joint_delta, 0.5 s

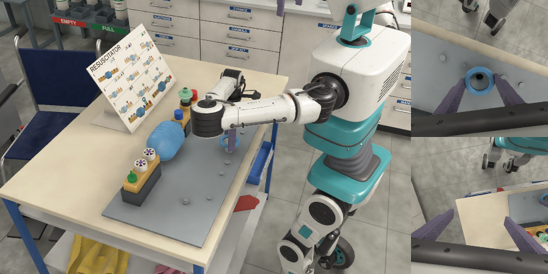R joints 145 37 -112 88 -48 105 -132, 406 -211 403, 0 0 -100, 0 100 0, 128. L joints 95 59 -105 128 -95 80 -64, 348 226 58, 0 0 -100, -72 69 0, 72. Torso joints 398. Base. Camera -293 1119 984, 50 -59 -64, -77 -64 -1

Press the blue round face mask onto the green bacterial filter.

R498504498508498494502500 L599486585453646605462491 T504 B500500500
